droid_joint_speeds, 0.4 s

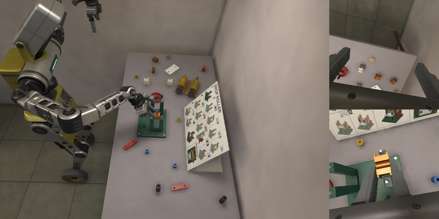R joints 106 35 -113 88 70 -57 -116, 622 -181 182, 60 -2 -80, -3 -100 0, 23. L joints 4 129 30 114 -40 100 -142, 284 287 395, 0 0 -100, 0 100 0, 110. Torso joints 443. Base. Camera 606 -875 1166, 6 59 -80, 100 -2 6

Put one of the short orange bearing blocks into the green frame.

[-0.03, 0.00, -0.01, 0.00, -0.04, 0.02, 0.02, 0.89, 0.00, 0.00, 0.00, 0.00, 0.00, 0.00, 0.00, 0.00, 0.000, 0.000, 0.000, 0.000]
